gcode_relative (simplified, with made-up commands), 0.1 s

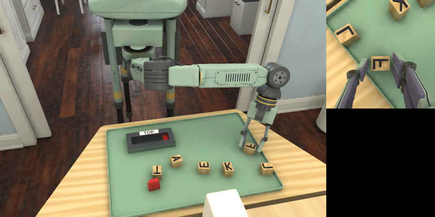R 614 414 44, 34 -18 -93, -46 -89 0, 48. Base. Camera 1259 126 750, -76 -2 -65, -2 100 0

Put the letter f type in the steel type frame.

G91 G1 X0.0 Y0.0 Z0.0 A0.0 B0.0 C0.0 S7.9
